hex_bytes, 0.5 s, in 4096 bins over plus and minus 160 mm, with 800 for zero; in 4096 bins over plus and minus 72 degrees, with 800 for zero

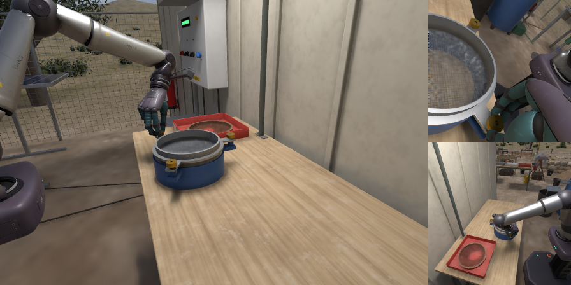R -190 261 742, 0 100 0, -31 0 -95, 18, tips 16 30 124, 24 64 125, 6 62 125, -10 43 56, -22 41 51. Base. Camera 1162, -2 39 92, 100 4 0

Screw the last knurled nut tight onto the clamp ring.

8028038077FB8027B3BDA7D86B985B81E8D98378018B4839800800800800800800800800800
